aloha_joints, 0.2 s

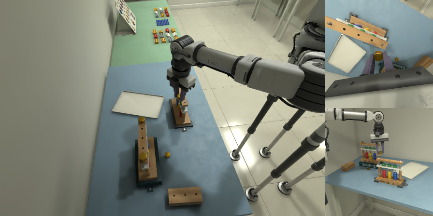R joints -53 109 92 110 73 82 -91, 706 -28 1002, 1 -1 -100, -58 82 -1, 24. Torso joints 669. Base. Camera 822 490 1521, -5 -66 -75, -99 12 -4
[-0.921, 1.895, 1.598, 1.918, 1.274, 1.427, -1.588, 0.22, 0.669, 0.000, 0.000, 0.000]

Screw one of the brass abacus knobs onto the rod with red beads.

[-0.958, 1.904, 1.580, 1.988, 1.263, 1.421, -1.744, 0.14, 0.669, 0.000, 0.000, 0.000]
